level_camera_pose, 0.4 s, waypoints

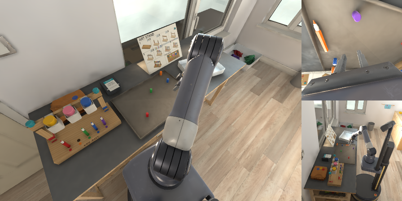R 179 694 635, -37 92 15, -40 -1 -92, 36. Base. Camera 784, 0 80 60, 100 0 0
R545674409463592515460499408036 B500500500

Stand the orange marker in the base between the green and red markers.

R563681426463587533434500425036
